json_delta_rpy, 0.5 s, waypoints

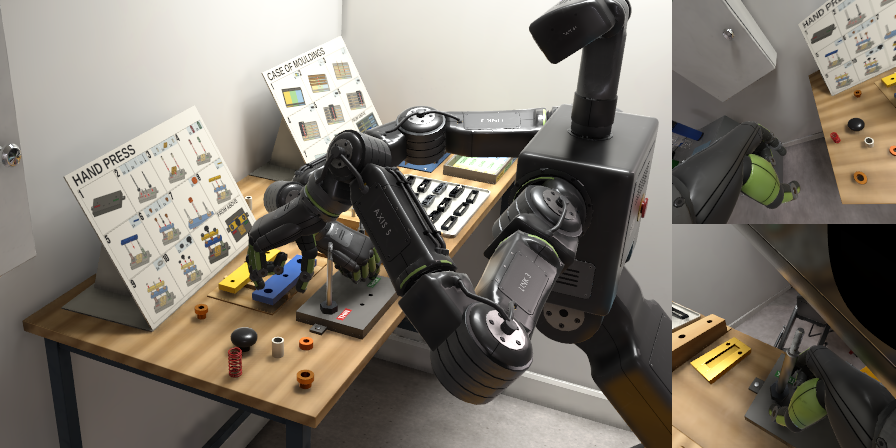R 401 17 37, 4 -43 -90, -100 -10 0, 23, tips 15 20 124, 15 73 126, 6 44 74, -10 40 66, -22 39 59. L 343 419 231, 0 -1 -100, -94 -34 0, 26, tips 15 -18 124, 15 -75 125, 6 -43 74, -10 -40 66, -22 -39 60. Base. Camera -176 1340 828, 39 -81 -43, -90 -44 2

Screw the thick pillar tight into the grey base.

{"right": {"position": {"x": -0.6, "y": -0.5, "z": 0.3}, "rotation": {"roll": 0.4, "pitch": -0.5, "yaw": -1.0}, "grip": 0.15, "thumb": {"thumb_x": 0.5, "thumb_y": 5.5, "thumb_z": 0.0}, "index": {"index_x": 0.1, "index_y": -8.5, "index_z": 0.1}, "middle": {"middle_x": 0.0, "middle_y": 0.1, "middle_z": -0.3}, "ring": {"ring_x": -0.1, "ring_y": -0.1, "ring_z": 0.2}, "little": {"little_x": 0.5, "little_y": 0.3, "little_z": 0.1}}, "left": {"position": {"x": -0.1, "y": 0.2, "z": 0.4}, "rotation": {"roll": 0.0, "pitch": -0.1, "yaw": 0.0}, "thumb": {"thumb_x": -0.2, "thumb_y": 0.6, "thumb_z": 0.1}, "index": {"index_x": 0.1, "index_y": -0.4, "index_z": 0.0}, "middle": {"middle_x": 0.0, "middle_y": 0.0, "middle_z": 0.1}, "ring": {"ring_x": 0.0, "ring_y": 0.1, "ring_z": 0.0}, "little": {"little_x": 0.2, "little_y": 0.0, "little_z": 0.1}}, "base": {"forward": -0.1, "left": -0.1, "turn_left": 0.0}}
